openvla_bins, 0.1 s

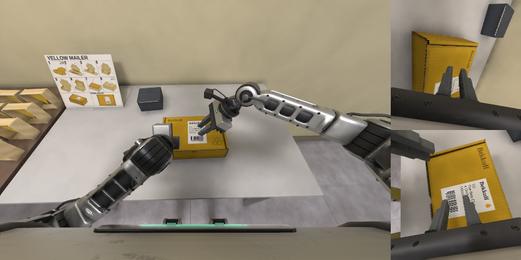R 23 -4 512, -61 48 63, -4 -81 58, 28. L -93 24 476, -3 -14 99, -2 -99 -14, 14. Base. Head 0 54. Camera 539, 0 -58 -81

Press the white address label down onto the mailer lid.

128 128 128 128 128 128 65 128 128 128 128 128 128 32 128 128 128 128 128
